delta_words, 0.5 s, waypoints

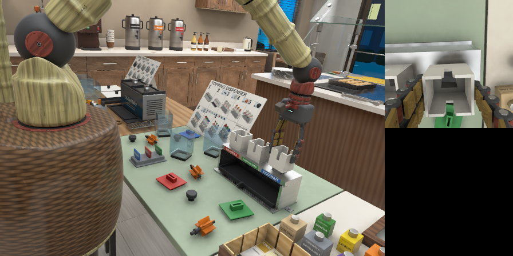R 341 391 845, -5 100 1, 56 3 -83, 63. Base. Camera 1337, 3 36 93, 100 -8 0

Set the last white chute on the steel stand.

R left 5 down 12 away 1 tipright 2 close 9 B500500500
